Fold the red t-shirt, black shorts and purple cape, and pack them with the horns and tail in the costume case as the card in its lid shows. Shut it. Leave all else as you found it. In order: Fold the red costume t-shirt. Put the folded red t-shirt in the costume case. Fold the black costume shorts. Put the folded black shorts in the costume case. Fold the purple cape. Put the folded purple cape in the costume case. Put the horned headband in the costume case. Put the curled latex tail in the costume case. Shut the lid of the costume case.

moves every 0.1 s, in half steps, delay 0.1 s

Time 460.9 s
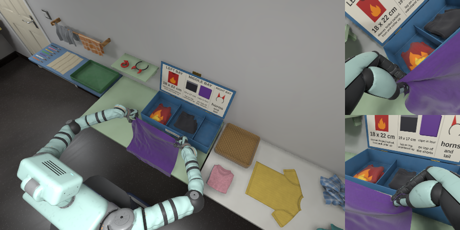C556 R513784388441574532551504586000t512538605i519541605m503537605e526723285 L440784432505600492448496415000t508459602i518458604m501455605e355744391

R512522521504500498500 L512522521504500496500
R512520523504500498500 L512522521504500498500
R512522523504502496500 L512522523504500498500
R512522521504502496500 L512522521504500496500
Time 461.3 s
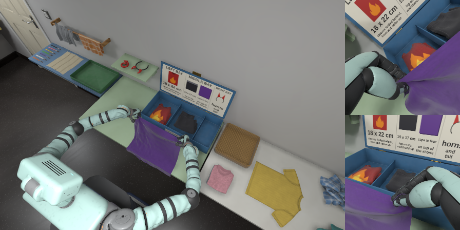C556 R516790394442574533551501586000t512538605i519541605m503537605e523732289 L444790437507600495448499414000t508459602i518458604m502455605e359746390

R512522521504500496500 L510522521504500496500
R512524521504500496500 L510522521506500498500
R512522521506502496500 L512524521506500496500
R512522521 L512524521
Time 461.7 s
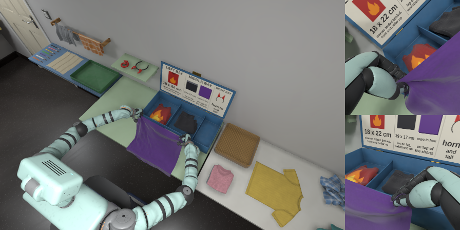C556 R519796399444574536551498586000t512538605i519541605m503537605e517741294 L447795443509600498448503415000t508459602i518458604m502455605e364747388

R510522521504500496500 L511522519504500496500
R509518515504500496500 L507516517
R505512508 L505510510504500498500
R500504504 L502502504
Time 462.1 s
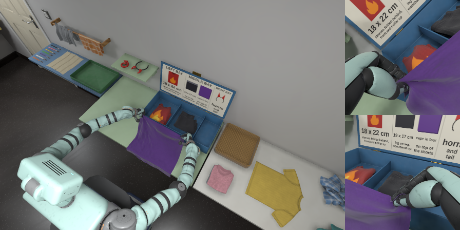C556 R522801404445574538551494586000t512538605i519541605m503538605e508747303 L450801448511599501448506415000t508459602i518458604m502455605e371748387

hold
hold
R498494496
hold
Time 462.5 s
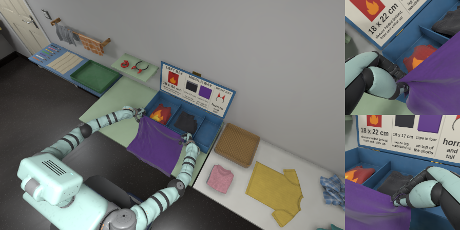C556 R522801404445574538551494586000t512538605i519541605m503538605e508747303 L450801448511599501448507415000t508459602i518458604m502455605e371748387

R498494496
hold
R496494496
hold
hold
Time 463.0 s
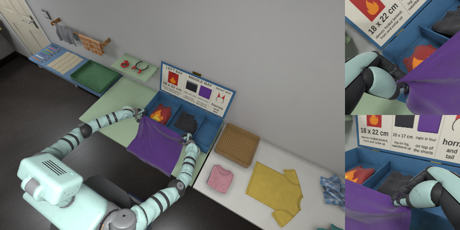C556 R522801404445574538551494586000t512538605i519541605m503538605e508747303 L450801448511599501448507415000t508459602i518458604m502455605e371748387

hold
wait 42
R498490496 L498492498
R498484498 L498486498
R498476498 L500478498
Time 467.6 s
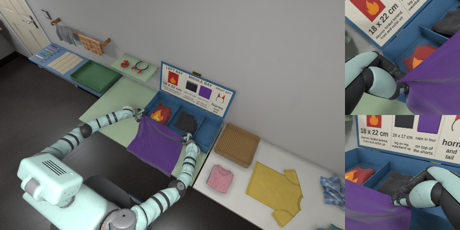C556 R522800404445574538552494585000t512538605i519541605m503538605e509747302 L450800448511599501448507415000t508459602i518458604m502455605e371747387

R498472498502500498500 L500474500500498500500
R500472498 L498472500
R500472500 L498472498
R498472498 L498472498
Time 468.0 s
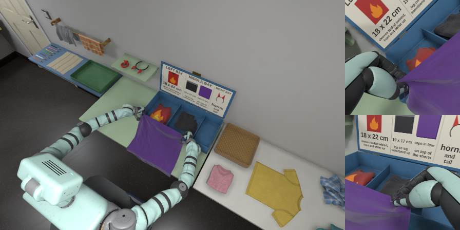C556 R523795404446574539552493585000t512538605i519541605m503538605e512744301 L450795448511599501448507415000t508459602i518458604m502455605e370746388

R498470498 L498472500
R498470500 L498472500
R498472500 L500472500
R498472498 L500472500
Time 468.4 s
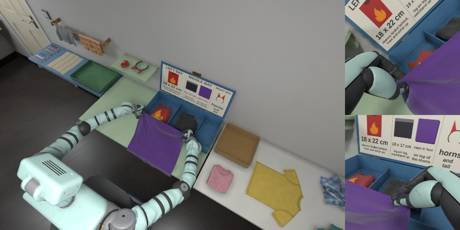C556 R523789405446574539552493585000t512538605i519541605m503538605e514741299 L450789449511599501449507415000t508459602i518458604m502455605e370744389

R500472498 L500474498
R498476498502500500500e506484504 L498478498
R498482498e502488504 L498482500
hold
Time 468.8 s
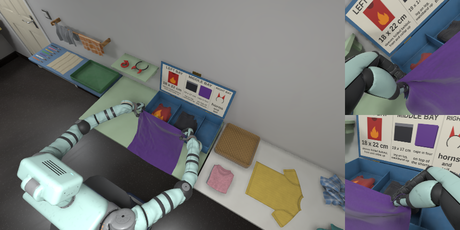C556 R523785405446574540552493585000t512538605i519541605m503538605e516738299 L451785449511599501448507415000t508459602i518458604m502455605e370742390

hold
hold
hold
hold
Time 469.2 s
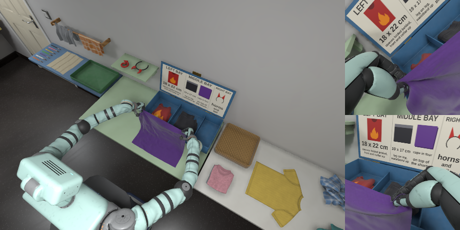C556 R523785405445574540552493585000t512538605i519541605m503538605e516737299 L451785449511599501448507415000t508459602i518458604m502455605e370742390

R496496498
hold
hold
hold
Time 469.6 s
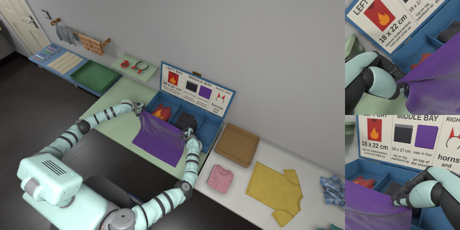C556 R523785405445574540552492585000t512538605i519541605m503538605e516737299 L451785449511599501448507415000t508459602i518458604m502455605e370742390

hold
hold
hold
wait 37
R498506500 L498506498
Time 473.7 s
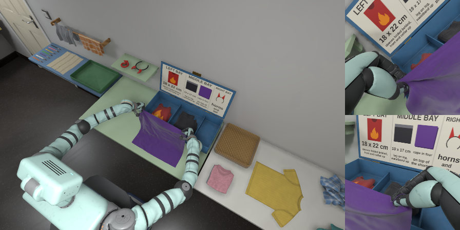C556 R523785405445574540552492585000t512538605i519541605m503538605e516737299 L451785449511599501448507415000t508459602i518458604m502455605e370742390

R500518502 L498518500
R500530502 L498530502500500498500
R498538500498500500500 L500538502
R498536500 L500536500
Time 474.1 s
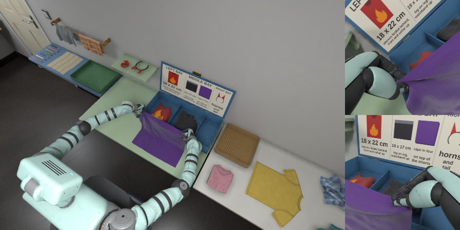C556 R524792406445574539552493585000t512538605i519541605m503538605e511742302 L451792450511599501448507415000t508459602i518458604m502455605e372744388

R498532498 L498532498
R496530496500500498500 L496528496
R495526492500500496500 L495524492502498498500
R489518481501502490500 L491520481504498496500
